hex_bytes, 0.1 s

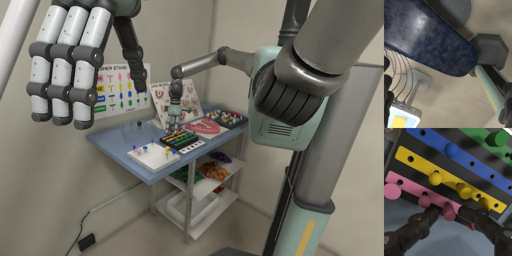R -70 459 1060, 0 99 -11, -10 -11 -99, 22, tips 0 -20 145, 23 98 133, 0 20 147, -23 96 134. L -96 63 248, 0 100 0, 25 0 97, 126, tips 0 76 145, 23 -74 147, 0 -74 147, -23 -74 147. Base. Camera 520, 3 39 92, 100 -7 0

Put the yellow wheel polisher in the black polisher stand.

7FD81C7A8800800800D1C8008008008008008008008008008008077F3800800800800800800000800800800800800800800800800800800800800800800
